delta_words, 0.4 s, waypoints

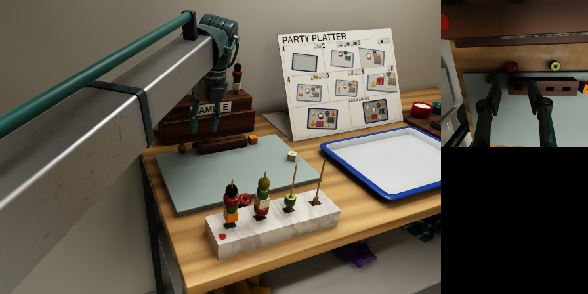R -33 359 700, -14 99 9, 92 9 37, 41. Base. Camera 442, 1 52 86, 100 -3 0

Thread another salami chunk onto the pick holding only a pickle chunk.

R left 14 down 22 away 17 ccw 1 tipleft 1 open 2 B500500500
